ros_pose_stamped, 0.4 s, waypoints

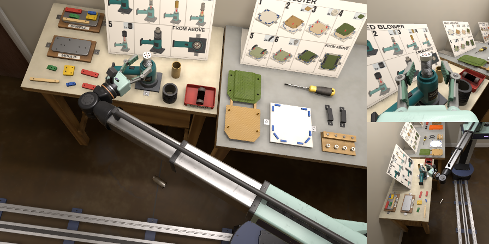R 720 -582 960, -60 -80 6, -80 60 0, 58. Base. Camera 566 11 1860, -2 -40 -92, -99 -12 7
pose: {position: {x: 0.7196, y: -0.5821, z: 0.9604}, orientation: {x: 0.304, y: -0.616, z: 0.324, w: 0.650}}
gripper: {position: 0.0582}
base: {forward: 0.0000, left: 0.0000, turn_left: 0.000}

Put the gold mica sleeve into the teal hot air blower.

pose: {position: {x: 0.6859, y: -0.5622, z: 0.9693}, orientation: {x: 0.473, y: -0.511, z: 0.489, w: 0.526}}
base: {forward: -0.0001, left: 0.0000, turn_left: 0.000}
